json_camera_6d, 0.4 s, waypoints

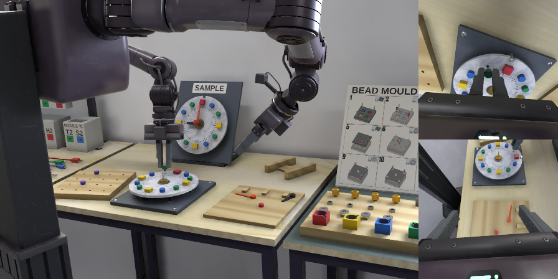R 99 8 1349, -59 66 47, 40 -28 88, 110. L -134 73 1616, 1 100 5, 97 0 -24, 14. Base. Camera 571, -7 -96 -27
{"right": {"position": [0.099, 0.008, 1.349], "rotation": [-0.705, -0.702, 0.097, 0.396, -0.276, 0.876], "gripper": 0.110}, "left": {"position": [-0.134, 0.073, 1.616], "rotation": [0.239, -0.056, 0.969, 0.971, 0.001, -0.240], "gripper": 0.014}, "base": [0.000, 0.000, 0.000]}

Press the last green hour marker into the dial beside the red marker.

{"right": {"position": [0.098, 0.008, 1.349], "rotation": [-0.706, -0.702, 0.098, 0.396, -0.275, 0.876], "gripper": 0.110}, "left": {"position": [-0.135, 0.075, 1.616], "rotation": [0.238, -0.060, 0.969, 0.971, -0.002, -0.238], "gripper": 0.000}, "base": [0.001, 0.000, 0.000]}
